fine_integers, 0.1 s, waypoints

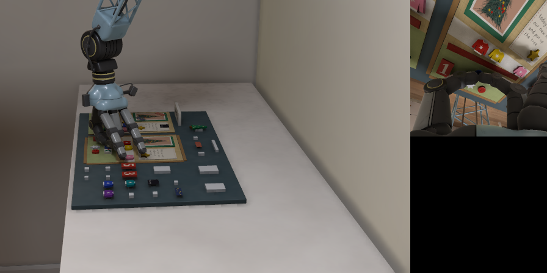R 474 205 872, 3 -7 -100, 39 -92 7, 0, tips 0 -12 157, 30 124 157, 0 8 160, -30 124 157. Camera 249 -1532 1542, 26 90 -34, 96 -27 3
47427,20543,87215,30103,6059,246,0,0,-1180,15677,3034,12422,15709,0,818,15952,-3034,12422,15719

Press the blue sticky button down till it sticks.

47431,20541,85950,30244,6096,186,64,0,-1315,15729,3034,12225,15906,0,635,15973,-3034,12176,15915
